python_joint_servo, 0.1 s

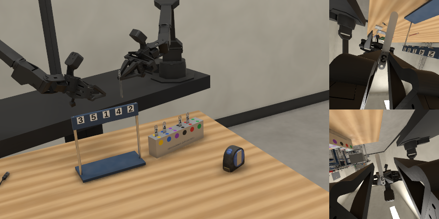R joints 32 13 114 -92 -54 58, 362 -87 180, -4 92 -38, -100 -6 -3, 39. L joints 42 20 97 -91 -43 72, 380 -9 221, 2 -94 -33, 100 2 0, 12. Camera 1537 -703 647, -74 56 -38, 62 79 -5
right.servo_j([0.561, 0.232, 1.984, -1.612, -0.936, 1.013])
right.gripper.move(0.039)
left.servo_j([0.739, 0.344, 1.685, -1.589, -0.749, 1.257])
left.gripper.move(0.012)

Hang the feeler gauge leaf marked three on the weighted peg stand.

left.servo_j([0.763, 0.361, 1.670, -1.592, -0.757, 1.256])
left.gripper.move(0.002)
